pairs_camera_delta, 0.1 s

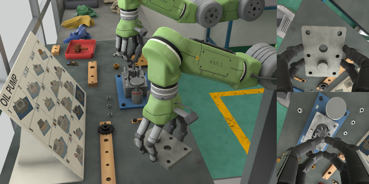R -29 -123 1047, 1 84 54, -79 34 -51, 4, tips 18 -10 146, 18 10 146, -18 5 146, -18 -5 146. L 59 128 720, 2 84 54, -74 37 -56, 78, tips 19 47 147, 18 -46 147, -18 -46 147, -18 47 147. Base. Camera 606, -2 -84 -54

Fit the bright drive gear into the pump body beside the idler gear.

R: position x=+2 y=+4 z=+1 rotation rx=-0.1 ry=+0.3 rz=-0.4 grip=-4 thumb thumb_x=+0 thumb_y=+17 thumb_z=-9 index index_x=+0 index_y=-25 index_z=-13 middle middle_x=+0 middle_y=-22 middle_z=-13 ring ring_x=+0 ring_y=+22 ring_z=-13 | L: position x=-1 y=-1 z=+0 grip=-15 thumb thumb_x=+0 thumb_y=-25 thumb_z=-3 index index_x=+0 index_y=+37 index_z=-8 middle middle_x=+0 middle_y=+42 middle_z=-10 ring ring_x=+0 ring_y=-45 ring_z=-10 | base forward=+0 left=+0 turn_left=+0.0
